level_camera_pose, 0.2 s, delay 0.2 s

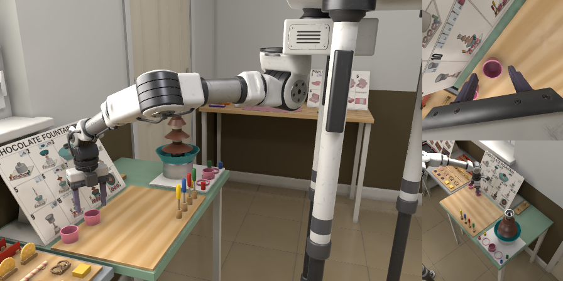R -365 492 946, 0 100 0, 82 0 57, 65. Base. Camera 562, 0 29 96, 100 0 0
R409623486500600500582500557065 B500500500

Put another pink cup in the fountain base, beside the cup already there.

R409626487500600500582500557065
